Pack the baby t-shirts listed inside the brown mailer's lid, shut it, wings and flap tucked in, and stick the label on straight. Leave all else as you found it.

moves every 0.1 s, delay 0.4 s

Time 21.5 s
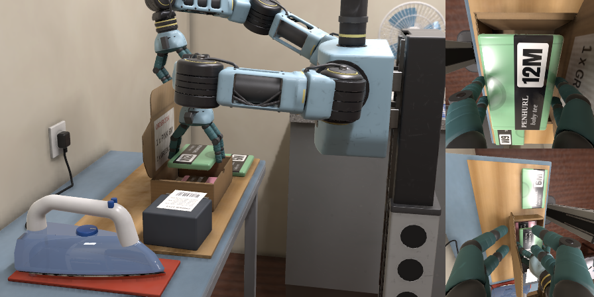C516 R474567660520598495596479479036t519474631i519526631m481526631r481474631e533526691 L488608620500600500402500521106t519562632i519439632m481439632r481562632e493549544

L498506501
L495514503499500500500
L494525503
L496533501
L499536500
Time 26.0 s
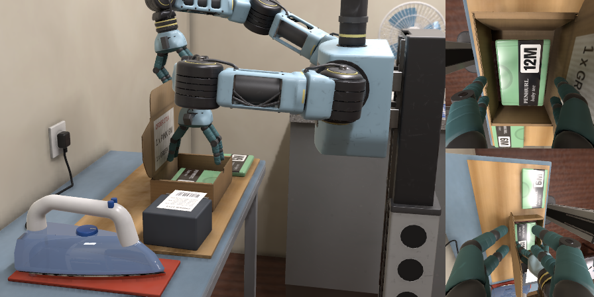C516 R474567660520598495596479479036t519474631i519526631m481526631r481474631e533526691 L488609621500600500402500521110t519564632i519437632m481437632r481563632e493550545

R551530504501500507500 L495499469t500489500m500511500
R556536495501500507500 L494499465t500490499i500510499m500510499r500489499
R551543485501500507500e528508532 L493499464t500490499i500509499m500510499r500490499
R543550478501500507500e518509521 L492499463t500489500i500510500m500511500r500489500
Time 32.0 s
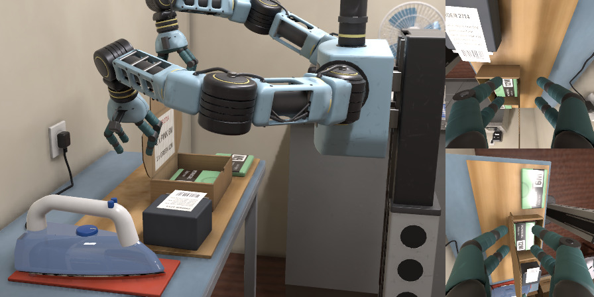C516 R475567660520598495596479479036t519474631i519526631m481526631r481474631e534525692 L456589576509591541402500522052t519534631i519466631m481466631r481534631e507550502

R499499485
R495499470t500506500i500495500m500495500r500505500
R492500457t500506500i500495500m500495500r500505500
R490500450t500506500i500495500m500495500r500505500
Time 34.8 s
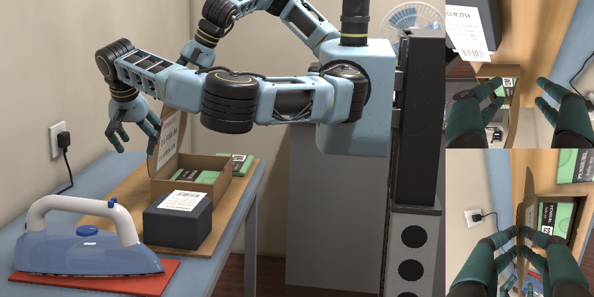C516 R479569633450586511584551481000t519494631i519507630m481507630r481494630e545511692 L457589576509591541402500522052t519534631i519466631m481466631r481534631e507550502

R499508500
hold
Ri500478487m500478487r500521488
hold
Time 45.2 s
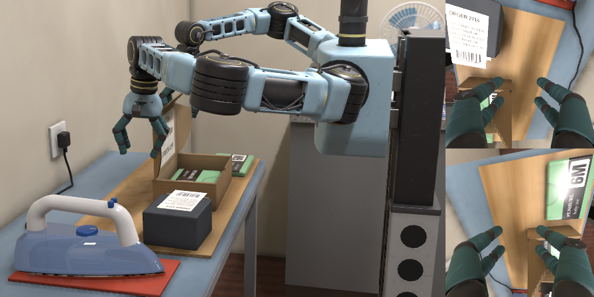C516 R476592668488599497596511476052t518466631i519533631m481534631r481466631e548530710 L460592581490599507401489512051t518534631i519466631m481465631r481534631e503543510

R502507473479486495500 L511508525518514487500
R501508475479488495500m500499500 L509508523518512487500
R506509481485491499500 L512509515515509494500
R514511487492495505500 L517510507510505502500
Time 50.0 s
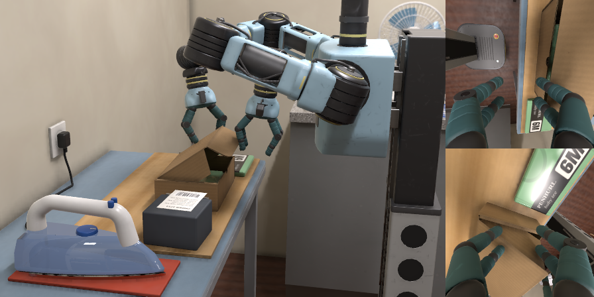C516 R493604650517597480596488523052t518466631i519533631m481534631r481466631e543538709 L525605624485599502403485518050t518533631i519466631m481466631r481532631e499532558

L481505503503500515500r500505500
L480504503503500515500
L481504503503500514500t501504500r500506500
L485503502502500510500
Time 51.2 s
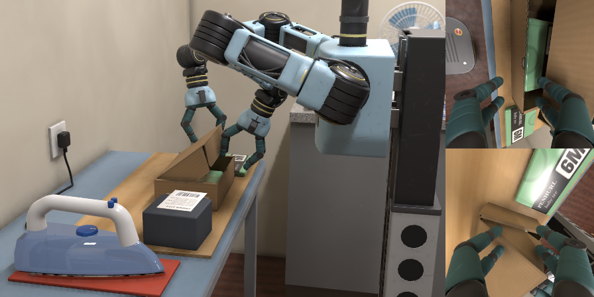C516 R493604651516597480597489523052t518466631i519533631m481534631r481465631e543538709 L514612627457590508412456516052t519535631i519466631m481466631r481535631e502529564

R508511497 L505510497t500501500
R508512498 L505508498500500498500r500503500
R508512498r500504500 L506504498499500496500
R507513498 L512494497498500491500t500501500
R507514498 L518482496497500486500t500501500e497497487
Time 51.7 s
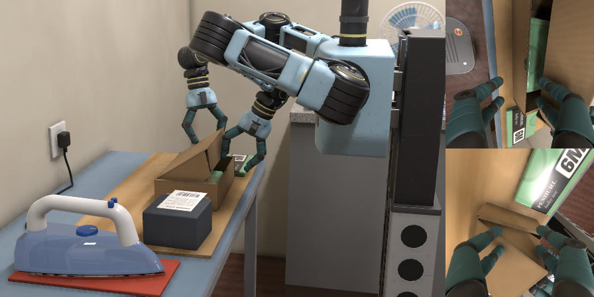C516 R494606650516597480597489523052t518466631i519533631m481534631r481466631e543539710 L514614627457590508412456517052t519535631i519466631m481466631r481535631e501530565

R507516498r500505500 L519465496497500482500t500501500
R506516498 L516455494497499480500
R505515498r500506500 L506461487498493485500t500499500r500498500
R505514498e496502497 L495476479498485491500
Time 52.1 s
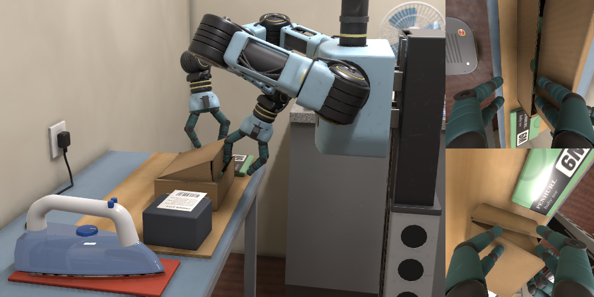C516 R496608650516597480597489523052t518466631i519533631m481534631r481465631e544540710 L517615626461592507410461517052t519535631i519466631m481466631r481535631e501531564

R505515498 L486490472498479497500r500497500
R505515499t501500501 L481498469498476500500t500499500
R504504503500501497500r500506500 L478501468498475501500
R503491510499502496500 L478502468499475501500
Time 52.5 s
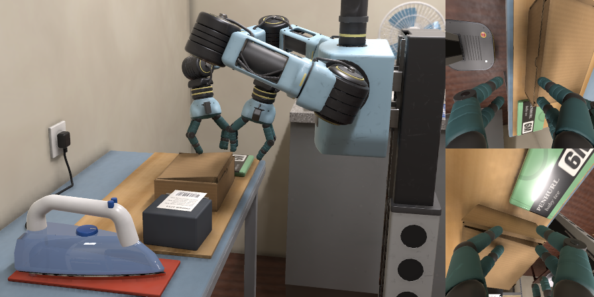C516 R497612650515597480597490523051t518466630i519533631m481534631r481465631e544541711 L521603623479598503403478513052t519535631i519466631m481466631r481536631e499529556

R501480525496506498500 L478502467499475502500
R497470541492509501500t501501501r500501500 L479501468499475502500
R496464553490512504500r500497500 L480501467498475502500
R495464559489514505500r500496500 L481502467498475502500
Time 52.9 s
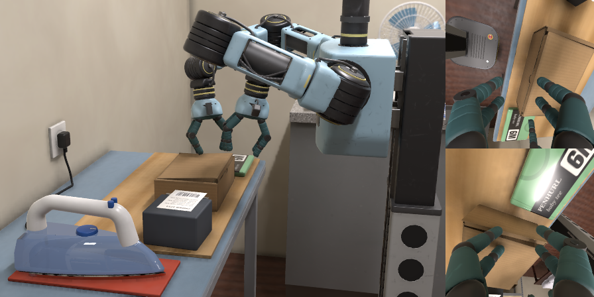C516 R497612651514597480597490522052t518465631i519533631m481534631r481469631e545540711 L514603613479598496403479488051t519534631i519466631m481466631r481535631e499528547

R495466561489515505500r500496500 L480503467498475502500
R494468558489514505500t499500499 L479504467498474502500
R495477543492511504500 L478504467498474502500
R498486525496506502500 L479504467498474503500
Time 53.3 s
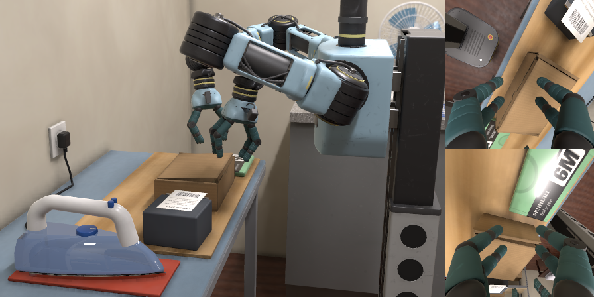C516 R496604662510595471599494513051t519466632i519533631m481534631r481469631e557541719 L508603605479597490409477466051t519534631i519466631m481466631r481535631e499528539

L479505467498475503500e504501477
L479505466499475503500e505502478
L479506466499475502500e506501478
L479506467499475502500e505504478
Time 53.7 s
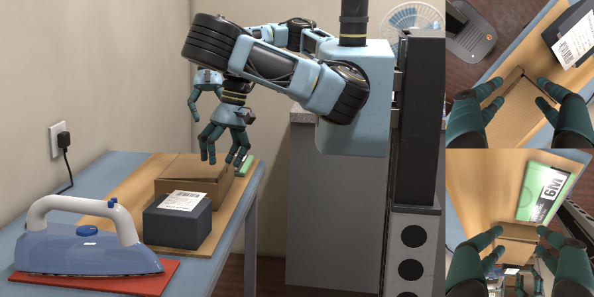C516 R494595679500591459600500499051t518466631i519533631m481534631r481466631e567544724 L501604594481597482424474440051t519534631i519466631m481466631r481535631e500529531

L479507467498475502500
L479508467498475502500
L480509467498475502500
L481509469499476502500
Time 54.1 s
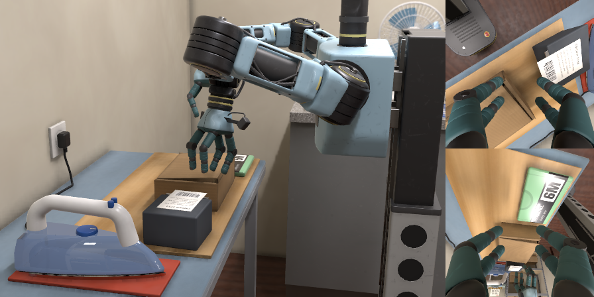C516 R494594680500591459600500499051t518466631i519533631m481534631r481466631e568544724 L495606585484596477440472425051t519534631i519466631m481466631r481535631e501529524

L486507477499482502500
L493504486
hold
L500500498
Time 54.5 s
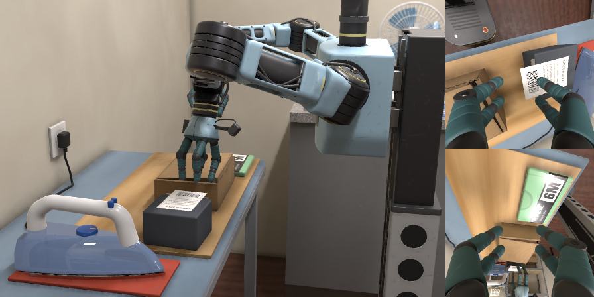C516 R494594680500591459600500499051t518466631i519533631m481534631r481466631e568544724 L488609574490595472466470411051t519534631i519466631m481466631r481535631e503532517

hold
hold
hold
hold
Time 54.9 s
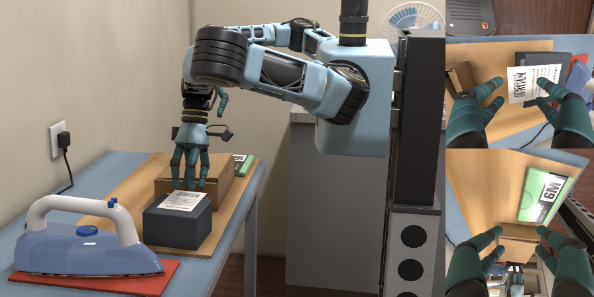C516 R494594680500591459600500499051t518466631i519533631m481534631r481466631e568544724 L486610570492595470474469408051t519534631i519466631m481466631r481535631e503533515

R501499499
R501499498
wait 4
Rt500488500i500512500m500512500r500488500 L500499501501507499500t500512500i500488500m500488500r500511500
Rt500484500i500517500m500516500r500484500 L499498504502515498500t500516500i500484500m500484500r500515500
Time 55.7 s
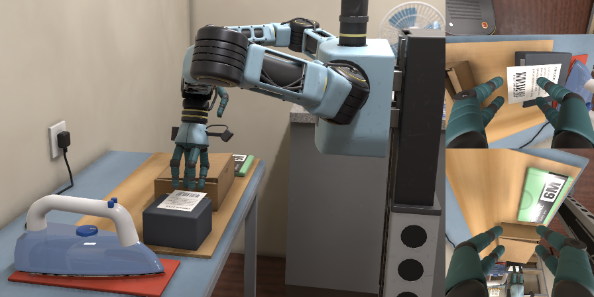C516 R494594680500591459600500499051t518466631i519533631m481534631r481466631e568544724 L485610570492595470474469408051t519534631i519466631m481466631r481535631e503533515

Ri500515500 L499498506503521498500r500514500
L498497507503524498500
L498497507503525498500
L498497507503526497500
L498498507503526497500
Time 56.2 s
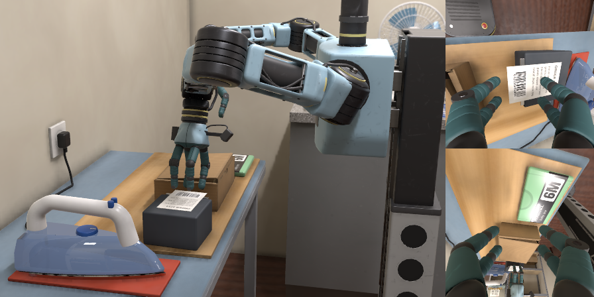C516 R494594680500591459600500499074t518454631i519544631m481545631r481456632e567544724 L485610571490595472467470411074t519546631i519456632m481455631r481544631e503533515

L498498506503526497500e503499496
L498498507503525498500e503499496
L498497507503525498500
L498497507503525498500
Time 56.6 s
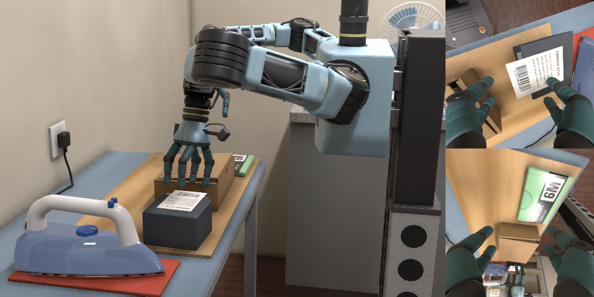C516 R494594680500591459600500499083t518450631i519550631m481550631r481451631e568544724 L484609574486597478443474422083t519550631i519451631m481450631r481550631e504533513

L498497507503525497500
L498498506503525497500
L498498506503525497500
L498498506503525497500
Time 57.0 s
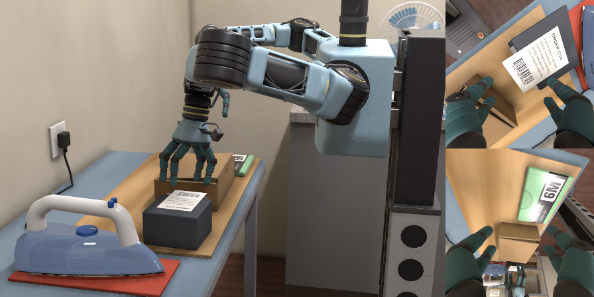C516 R494594680500591459600500499083t518450631i519550631m481550631r481451631e568544724 L483608576484598485424478439083t519550631i519451631m481450631r481550631e505533512

R501501497501501500500 L498497507503525498500
R502507485507504502500e497493498 L498497507503526498500
R503514470514507503500 L498497507503525498500
R503520457519510504500 L498498507503525497500
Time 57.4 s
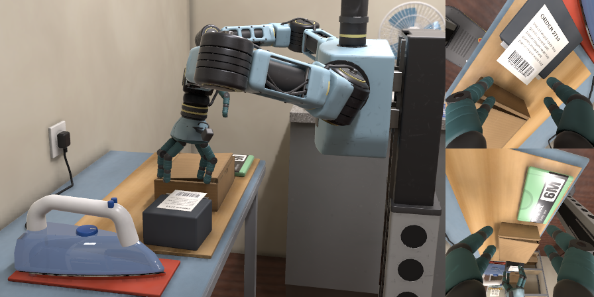C516 R494594680500591459600500499083t518450631i519550631m481550631r481451631e567544724 L482608578484598492409483461083t519550631i519451631m481450631r481550631e505535510

R504523451522511505500 L497498507504525497500
R503525449522512505500 L497498506504525497500
R503526451521511505500 L497500506503524498500
R503531463516508504500 L498511505502518498500
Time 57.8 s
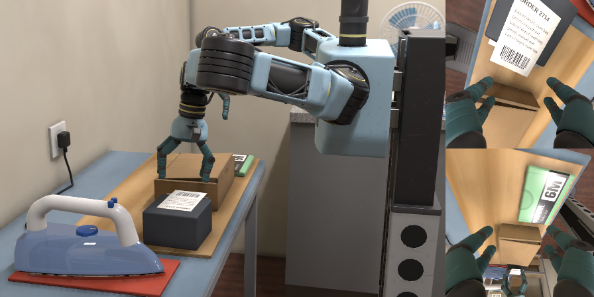C516 R494598674496595470600502493083t518450631i519550631m481550631r481451631e565541723 L482607581486599500401486490083t519550631i519451631m481450631r481550631e506536508

R503535478e472497482 L500524503e495508504
R502538491e482505490 L501533501e494510505
R502537498 L501536501
R502535500 L502534501
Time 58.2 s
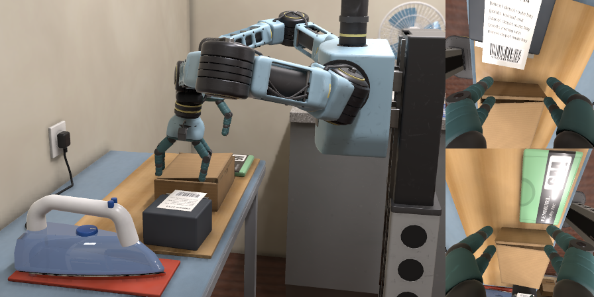C516 R494606659490599493598509483083t518450631i519550631m481550631r481451631e553536716 L480607584490599506402489515083t519550631i519451631m481450631r481550631e506538508

R501530499 L502530501
R501521497 L502521502i500499500
R500511495 L502512504
R500504494 L502504505
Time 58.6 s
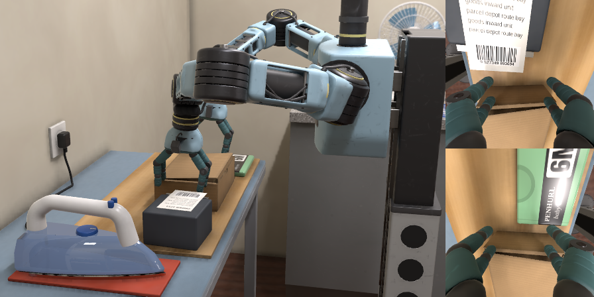C516 R494618657489599497598511481083t518450631i519550631m481550631r481451631e548538713 L480618584491599507402490519083t519550631i519451631m481450631r481550631e504541509

R500500494 L502500505
R500497496499500497500 L501496504500500498500
R499493497499500494500 L500493502499500494500
R498489498498500488500 L499489501498500489500
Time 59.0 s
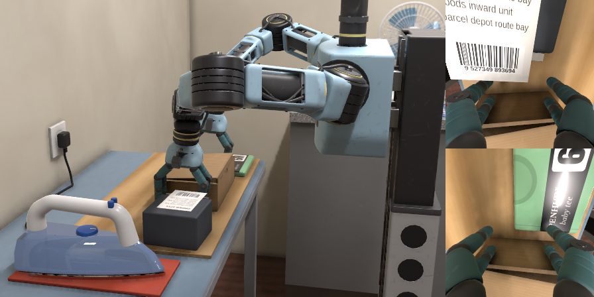C516 R494623656489599497598511481083t518450631i519550631m481550631r481450631e546540713 L481623585491599507402490518083t519550631i519450631m481450631r481550631e502543511

R497486498497500483500 L498486501497500483500
R496485499496500479500 L497485502497500479500
R495485499495500476500r500499500 L495484503496500476500
R494485500495500475500 L494485503496500475500r500501500
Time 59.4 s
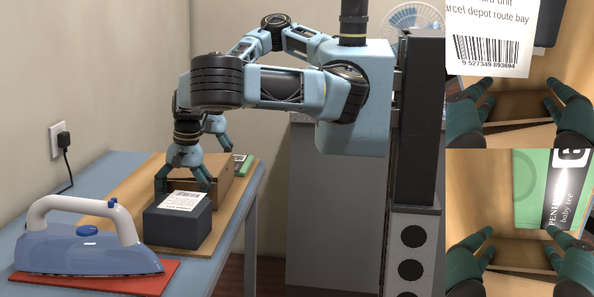C516 R494622656493600496598506481083t518450631i519550631m481550631r481450631e545540712 L481622586496600506402495519083t519550631i519450631m481450631r481550631e502543512

R494485499494500474500 L494486503496500474500
R493486499494500474500 L493487503496500474500
R492488499494500474500 L493488503496500474500
R491490500495500474500 L492489503496500474500
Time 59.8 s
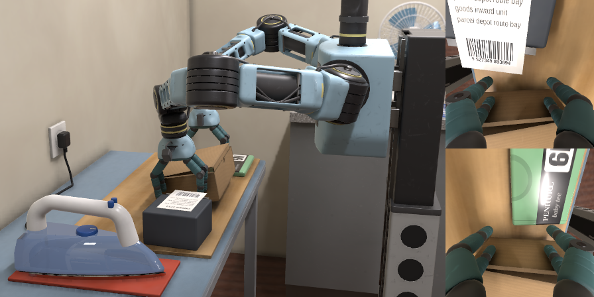C516 R493618656513599493597486481083t518450631i519550631m481550631r481450631e540541707 L480618586516599502403515519083t519550631i519450631m481450631r481550631e499544517

R490491500495500474500 L491491504495500474500
R490493500495500474500r500500499 L491493504495500474500
R491494500495500475500 L491494504496500476500
R494495499496500482500m500501499 L494495503497500482500
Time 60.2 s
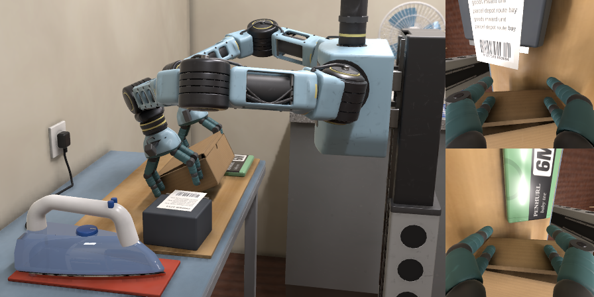C516 R491614656540591487589459482083t518450631i519550631m481550631r481450631e532545700 L478615586542591497411542517084t519550631i519450631m481450631r481550631e496548527

R498497498498500491500 L498497502499500491500
R504498497500500503500m500502499r500501500 L504499501501500503500
R509500497502500513500 L510500500503500513500
R512501496504500521500m500502500r500501501e519475532 L512501499504500521500e504479465
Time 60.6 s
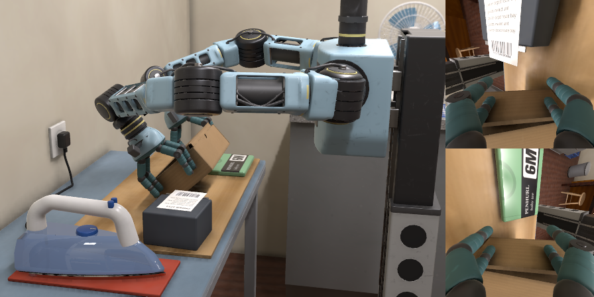C516 R488612657562576483575435485083t518450631i519550631m481549631r481450631e524552688 L474612587564576493425565514084t519550631i519450631m481450631r481550631e493554540

R513502496504500525500e523473534 L513502499505499524500m500499499e507476460
R512504496504500526500m500502500 L513504499505499526500
R512505496504500526500 L512506499505499526500
R511507496504500526500 L512507500505500526500
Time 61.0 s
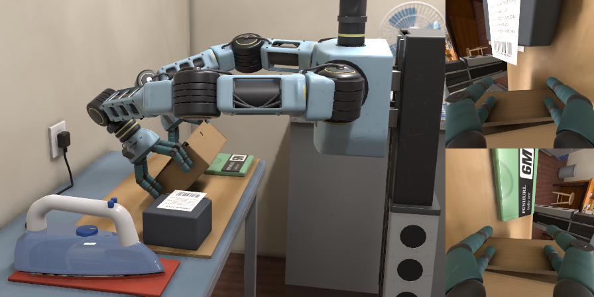C516 R488613657561578483576437485083t518450631i519550631m481550631r481450630e527550692 L475613587563578493424563515084t519550631i519450631m481450631r481550631e494552535

R511509497504500526500 L511508500505500526500
R510510497504500526500 L510510500505500526500r500500499
R509511497504500526500 L509511500506500525500
R508511496504500525500m500501500 L508512500506500525500
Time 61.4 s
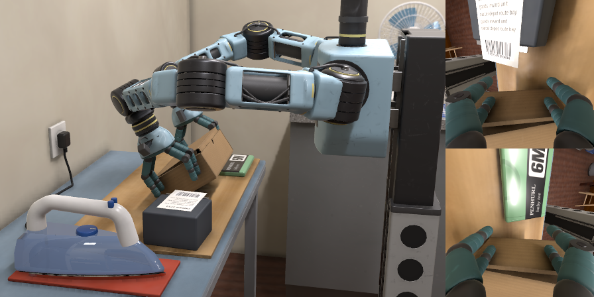C516 R491615656535593489591464482083t518450631i519550631m481550631r481450631e535542702 L478615586536593498408536517084t519550631i519450631m481450631r481550631e497545524

R506512496503500523500 L507512500505500523500m500500501
R505511497503500519500 L506511500504500519500
R504510498502500515500 L505510500504500515500
R503507502501500510500r500499500 L503507497
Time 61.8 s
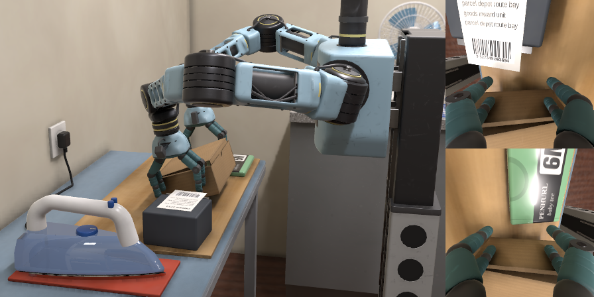C516 R493619656508599494598491481083t518450631i519550631m481551631r481450631e542539709 L480619586510599503402510519084t519550631i519450631m481450630r481550631e500542516

R503501505 L501501494r500501501
R502485506e510492505 L500484494e506491492
R502467504m500499501e512486504 L500466495
R502452502m500499500e514480503 L501452498
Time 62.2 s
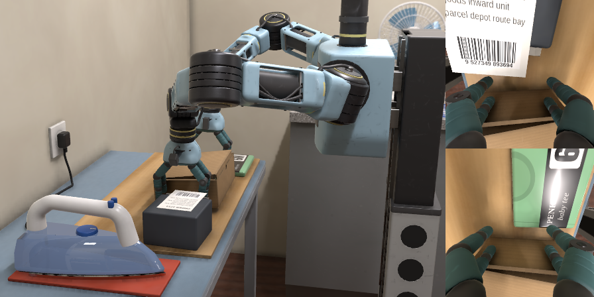C516 R494622656491600497598508481083t518450631i519550631m481551631r481451631e545539712 L481623586494600506402493519084t519550631i519450631m481449631r481550630e502542512

R502448500 L501449499r500499500
R502460500 L502460500
hold
hold
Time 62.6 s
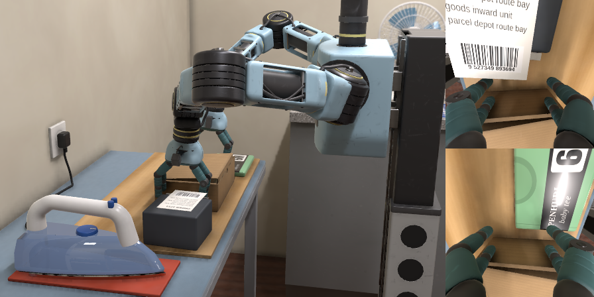C516 R494616657488599497598511481083t518450631i519550631m481551631r481450631e549536713 L480616584491599507402490519084t519550631i519450631m481450631r481551631e505539509

hold
hold
L501499499
hold
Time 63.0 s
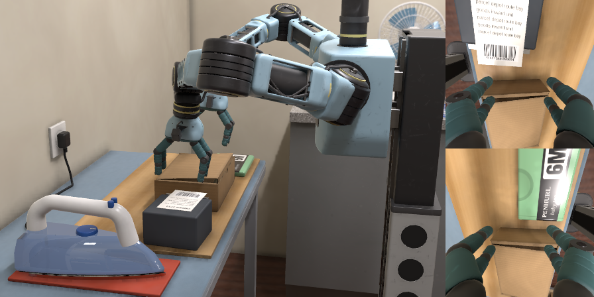C516 R495606657488599497598511481083t518450631i519550631m481550631r481450631e552532713 L481606584491599507402490519084t519550631i519450631m481450631r481550631e506536508

R501499500
hold
R500499501
L501499499
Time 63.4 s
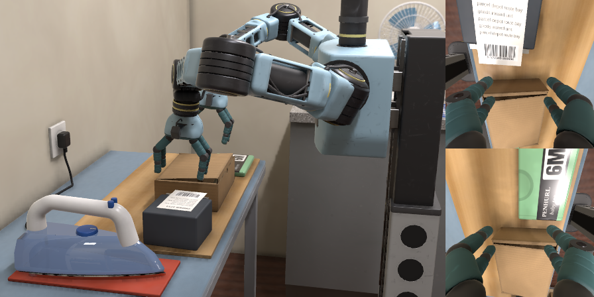C516 R495606657488599497598511481083t518450631i519550631m481550631r481450631e552532713 L481606584491599507402490519084t519550631i519450631m481450631r481550631e506536508

hold
hold
L501499500
hold
hold
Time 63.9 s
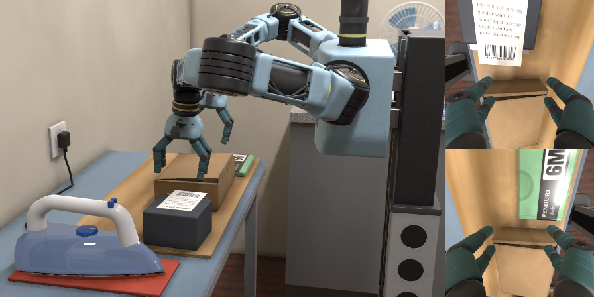C516 R494606658488599497598511481083t518450631i519550631m481550631r481450631e552532714 L480606584491599507402490519084t519550631i519450631m481450631r481550631e506536508

R501500480501500498500 L501500498498507500500t500489500i500511500m500511500r500489500
R500501460502500496500 L502500495496515499500t500488500
R499501442503500495500 L502501493494521498500t500489500i500511500m500511500r500489500
R498502435503500495500 L502501491494524497500t500496500i500509500m500510500r500496500
R498506436502500495500 L503501492493525497500t500495500i500504500m500504500r500495500
R499510443501500496500 L504501493493526497500i500504500m500505500r500495500
R501515457e473503463 L505500493493526497500i500504499m500504499
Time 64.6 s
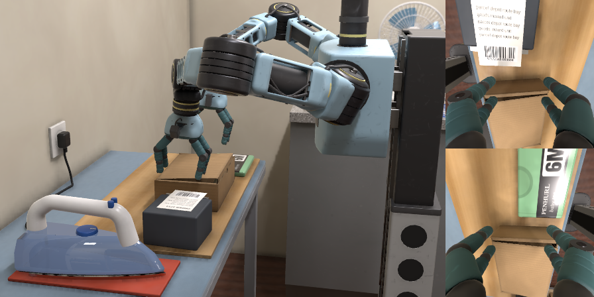C516 R494606652491600498598509481083t518450631i519550631m481550631r481450631e545531707 L481605583492600506404491527066t519540631i519458632m481458631r481542631e506536508

R501519472 L504500493493526497500t500489498i500519496m500519496r500483497
R501520485 L504500493493525497500t500495499i500507499m500507499r500493499e498496505
R501519494 L504501494493525497500t500502500i500497500m500497500r500502500
R501514498 L504501494493525497500r500507501
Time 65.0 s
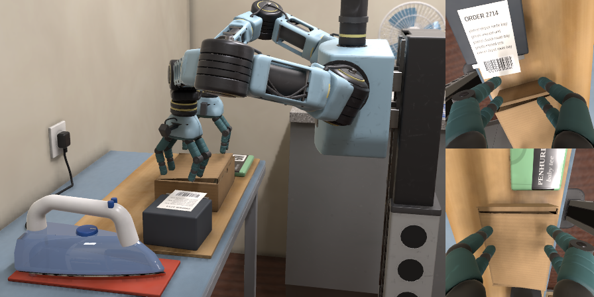C516 R493608631497600501598504481083t518450631i519550631m481550631r481450631e533530693 L481606580496600499416497555053t519535631i519465631m481465631r481535631e505536509

R501506500 L504501494493525497500i500493501m500493501
R501488502 L504501493493525497500
R501472508498499500500 L504501493493525497500
R501465524495497500500 L504502493493525497500
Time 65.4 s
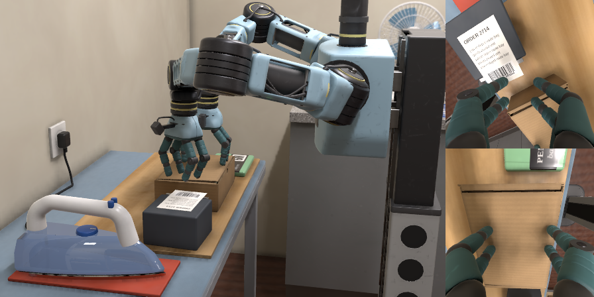C516 R493614627497600501598503481084t518450631i519550631m481550631r481450631e529532690 L482606578498600493432504573044t519531631i519471630m481471630r481530631e505535510

R502469543491495500500 L504502494493526497500
R503475557487494500500 L504502494493526497500
R503481565485494500500 L504502495493526497500
R503483568485494500500 L504503494493525497500
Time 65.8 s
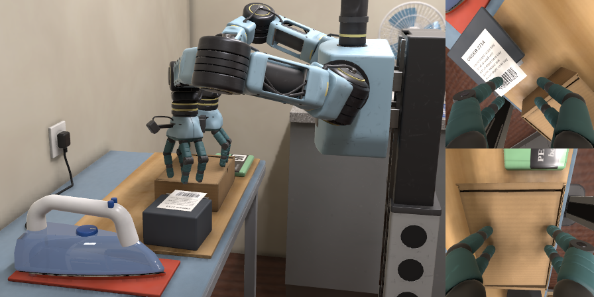C516 R493610628497600500598503481084t518450631i519550631m481550631r481449631e532530693 L483607576499599487454512588052t519534631i519466631m481466631r481533631e504535512

R502484568485494500500 L504503493493525497500
R503485567485494500500 L504504493493525497500
R503485567485493500500e547519529 L504504493493525497500e498497505
R502485567485493500500 L504504493493525497500
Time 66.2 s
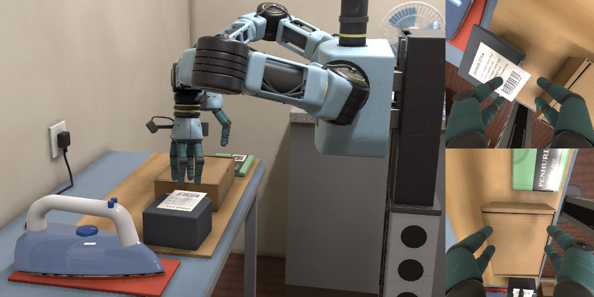C516 R493602647497599484599501488084t518450631i519550631m481550631r481449631e547534711 L484608574497598479483520596052t519534631i519466631m481466631r481534631e503536513

R502485564486494501500 L504504494494524497500
R502489547490496501500 L503503495495518498500
R502493528
R501497511498499500500
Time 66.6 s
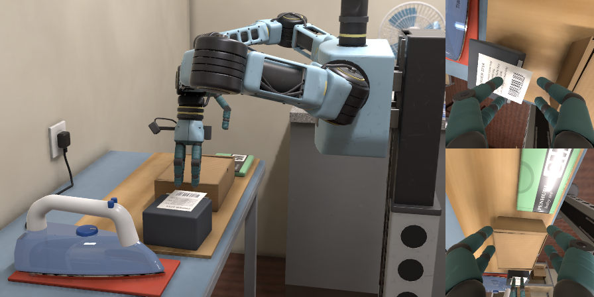C516 R494597667499595468600500495084t518450631i519550631m481550631r481449631e562541721 L485609571494596473510527596052t519534631i519466631m481466631r481534631e503535514

hold
hold
hold
L502508501t500495500i500505500m500505500r500495500
